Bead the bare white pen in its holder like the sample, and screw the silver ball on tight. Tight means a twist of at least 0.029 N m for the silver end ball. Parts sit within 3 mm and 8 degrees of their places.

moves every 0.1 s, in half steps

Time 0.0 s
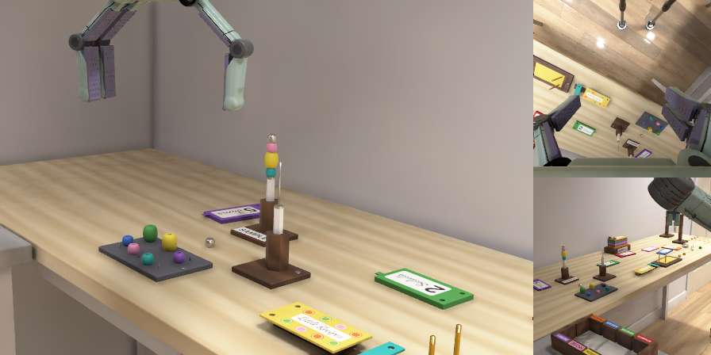C514 R479524410500600500406500533120e398487442

R500500500500500500460
R498506509500500500460
R494516524500498500460
R490528545500492500460
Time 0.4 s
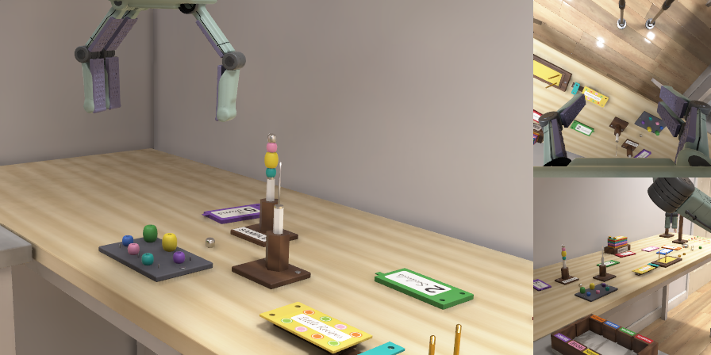C514 R479526412500600500405500533110e397488442

R485538565500486500460
R483546578500482500460
R480552588501480498460
R479556593501478498460
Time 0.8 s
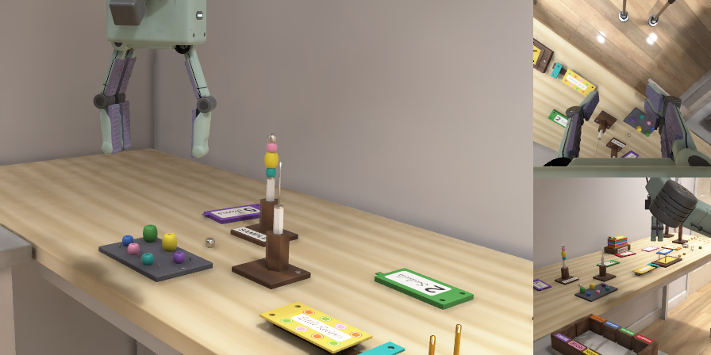C514 R475537430500600500402500519069e389497443

R479556593500478500460e464534495
R482554589502478501462
R480554591503478500500
R479556593503478500500
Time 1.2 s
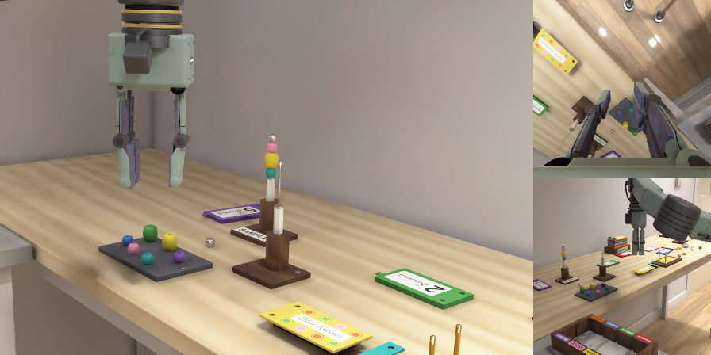C514 R471549450500600499400500503033e383505442

R479554590503480500500
R480554588502480501500
R481554587502478501500
R484556579503480500500
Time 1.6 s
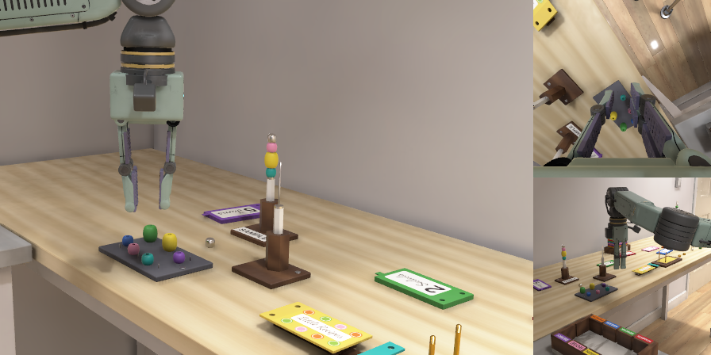C514 R466561468500600499401499487027e381511443

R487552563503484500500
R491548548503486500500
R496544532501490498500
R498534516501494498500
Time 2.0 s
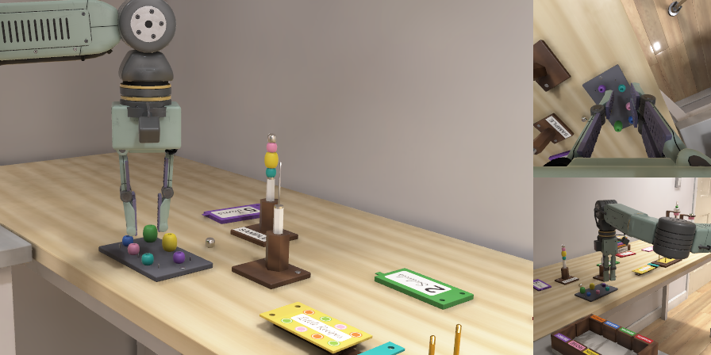C514 R464571477500600499402500479027e381517444

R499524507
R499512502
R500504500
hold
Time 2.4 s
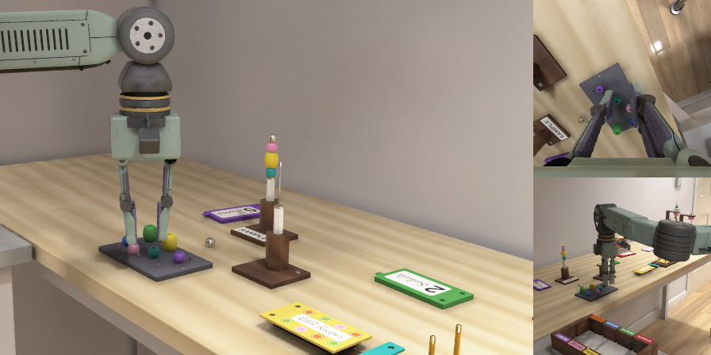C514 R464573478500600500402500478027e381519444

hold
hold
R500500500
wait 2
R501496506499466502497
R503492512499430502500
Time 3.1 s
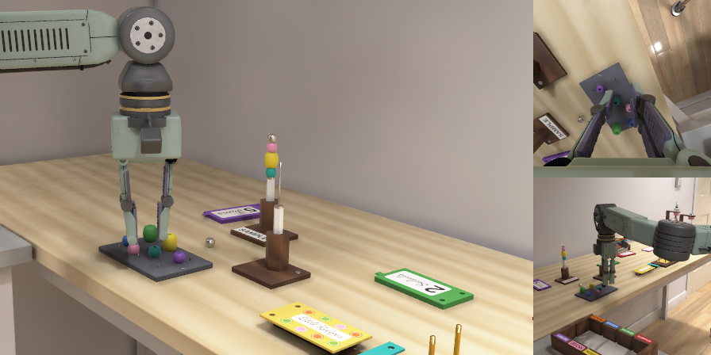C514 R464573478500600500405500470025e381518444

R503490515500412500500
R503490515500408500500
R502492514500406500500
R502494517500406500500
